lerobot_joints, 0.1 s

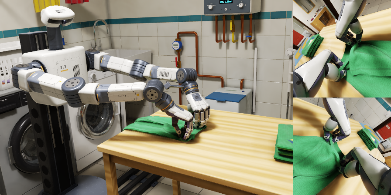R joints 82 4 -68 28 77 -57 -17, 786 -52 816, 1 -1 -100, 80 59 0, 0, tips 16 38 124, 21 49 125, 3 46 125, -13 47 122, -28 49 110. L joints 81 2 -57 24 69 -59 -20, 789 58 816, 0 0 -100, -81 59 0, 0, tips 15 -34 123, 21 -48 125, 4 -48 125, -12 -47 122, -28 -49 109. Torso joints 542. Base. Camera 1324 -1048 1314, -55 78 -28, 83 56 -7
{"right_j1.pos": 81.9, "right_j2.pos": 3.8, "right_j3.pos": -68.2, "right_j4.pos": 28.1, "right_j5.pos": 77.2, "right_j6.pos": -56.7, "right_j7.pos": -17.0, "right_grip.pos": 0, "right_thumb_x.pos": 15.6, "right_thumb_y.pos": 38.1, "right_thumb_z.pos": 123.5, "right_index_x.pos": 21.4, "right_index_y.pos": 49.5, "right_index_z.pos": 125.4, "right_middle_x.pos": 2.5, "right_middle_y.pos": 46.0, "right_middle_z.pos": 124.8, "right_ring_x.pos": -12.9, "right_ring_y.pos": 46.6, "right_ring_z.pos": 122.0, "right_little_x.pos": -27.7, "right_little_y.pos": 48.8, "right_little_z.pos": 109.6, "left_j1.pos": 80.6, "left_j2.pos": 1.7, "left_j3.pos": -57.3, "left_j4.pos": 24.4, "left_j5.pos": 68.8, "left_j6.pos": -59.0, "left_j7.pos": -20.3, "left_grip.pos": 0, "left_thumb_x.pos": 14.7, "left_thumb_y.pos": -33.7, "left_thumb_z.pos": 123.4, "left_index_x.pos": 21.1, "left_index_y.pos": -48.3, "left_index_z.pos": 125.0, "left_middle_x.pos": 4.4, "left_middle_y.pos": -47.7, "left_middle_z.pos": 125.1, "left_ring_x.pos": -12.4, "left_ring_y.pos": -47.2, "left_ring_z.pos": 121.8, "left_little_x.pos": -28.1, "left_little_y.pos": -49.2, "left_little_z.pos": 109.2, "t1.pos": 542.2, "forward.pos": 0.0, "left.pos": 0.0, "turn_left.pos": 0.0}

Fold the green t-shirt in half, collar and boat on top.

{"right_j1.pos": 81.6, "right_j2.pos": 4.5, "right_j3.pos": -67.9, "right_j4.pos": 29.4, "right_j5.pos": 77.0, "right_j6.pos": -55.8, "right_j7.pos": -16.1, "right_grip.pos": 0, "right_thumb_x.pos": 19.8, "right_thumb_y.pos": 71.9, "right_thumb_z.pos": 106.4, "right_index_x.pos": 18.2, "right_index_y.pos": 27.6, "right_index_z.pos": 114.2, "right_middle_x.pos": 5.4, "right_middle_y.pos": 37.1, "right_middle_z.pos": 119.6, "right_ring_x.pos": -12.9, "right_ring_y.pos": 46.7, "right_ring_z.pos": 122.1, "right_little_x.pos": -27.2, "right_little_y.pos": 49.5, "right_little_z.pos": 109.4, "left_j1.pos": 80.1, "left_j2.pos": 2.5, "left_j3.pos": -57.2, "left_j4.pos": 25.9, "left_j5.pos": 68.5, "left_j6.pos": -58.4, "left_j7.pos": -19.2, "left_grip.pos": 0, "left_thumb_x.pos": 19.5, "left_thumb_y.pos": -68.1, "left_thumb_z.pos": 107.0, "left_index_x.pos": 18.7, "left_index_y.pos": -27.9, "left_index_z.pos": 114.9, "left_middle_x.pos": 4.9, "left_middle_y.pos": -37.6, "left_middle_z.pos": 119.6, "left_ring_x.pos": -12.3, "left_ring_y.pos": -47.7, "left_ring_z.pos": 121.7, "left_little_x.pos": -27.9, "left_little_y.pos": -49.5, "left_little_z.pos": 109.2, "t1.pos": 541.7, "forward.pos": 0.0, "left.pos": 0.0, "turn_left.pos": 0.0}
